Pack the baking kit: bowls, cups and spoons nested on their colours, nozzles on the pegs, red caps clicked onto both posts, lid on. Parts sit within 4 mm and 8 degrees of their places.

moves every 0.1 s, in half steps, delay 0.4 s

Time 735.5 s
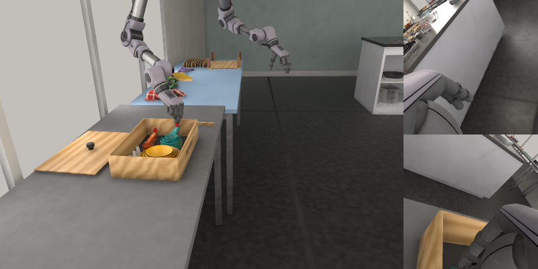C522 R465618584501600499578498437000t515543624i521552626m505547623r489540562l473538556e409535662 L607590707499600500434500575096t515510623i526396625m505396625r489460566l473462559e538522785

R502508496i501512499m500515501
R502516496t500494500i501506499m500509501
R500516498i500502499m500503500
R500512498m500499500
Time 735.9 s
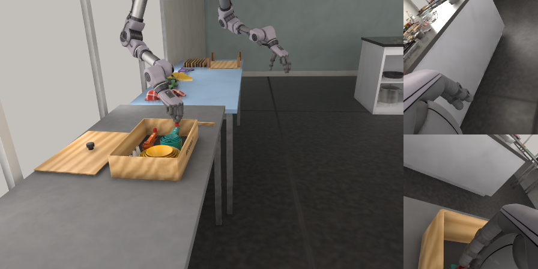C522 R465617585500600500578500437006t515536624i521559626m505556624r489540564l473538559e408535662 L606590707499600500434500575096t515510623i526396625m505396625r489460566l473462559e539522785

R500506498
hold
hold
hold
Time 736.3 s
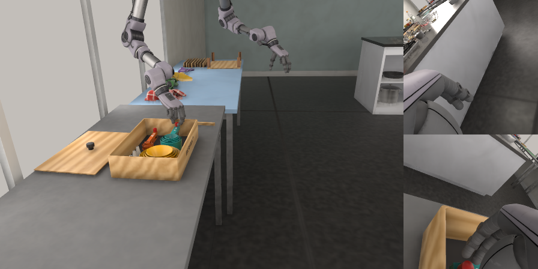C522 R465621584500600500578500437025t515527624i522567625m505568625r489540566l473537559e410535661 L607590707499600500434500575096t515510623i526396625m505396625r489460566l473462559e539522785

hold
Rt500503500i500498500m500497500
Rt500505500i500496500m500496500
Rm500496500
Rt500504500i500496500m500496500
Rt500504500i500496500m500496500
Rt500504500i500496500m500495500
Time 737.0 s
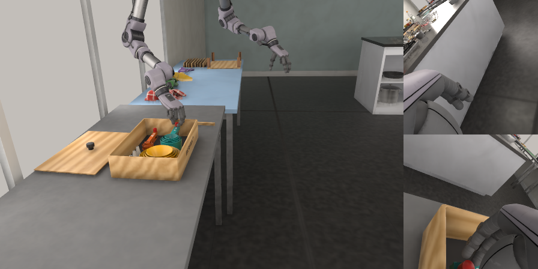C522 R465621584500600500578500437020t515529624i522565625m505564625r489540566l473537559e410535660 L607590707499600500434500575096t515510623i526396625m505396625r489460566l473462559e539522785

Rt500499500i500501500m500498500
Rt500502499i500500499m500500499l500500499
Rr500500499
R500498500i500499500r500500498
R500494500m500499500l500501499
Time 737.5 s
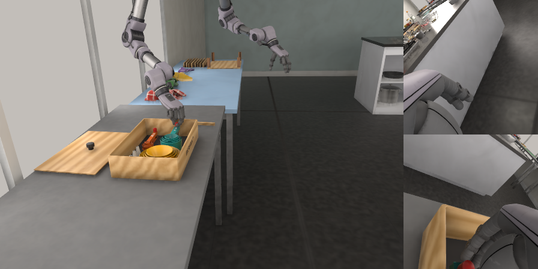C522 R465621584500600500578500437012t515533625i522561626m505560626r489540566l473537559e410535660 L607590707499600500434500575096t515510623i526396625m505396625r489460566l473462559e539522785

R500490500
Rt500501500
Rl500500499
hold
hold
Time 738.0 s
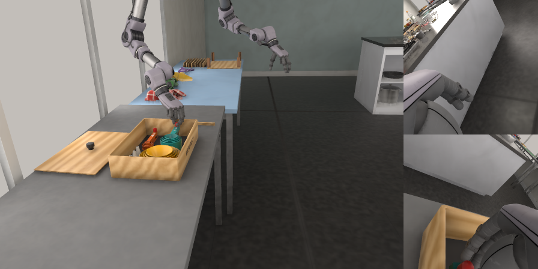C522 R465620584500600500578500437013t515533624i522562625m505561625r489540564l473538558e410535661 L607590707499600500434500575096t515510623i526396625m505396625r489460566l473462559e539522785

Rm500499500
Rt500500499i500501500m500501500l500500501
Rt500499500
R500502500m500501500
Rt500498500i500501500m500501500
R500496500t500498500i500502500m500502500
R498484498500502500500t500495500i500505500m500506500r500500501
R490472497500506500500t500492500i501508500m500508500l500500501
R468468492500518500500t500489500i501510500m500510500r500500502
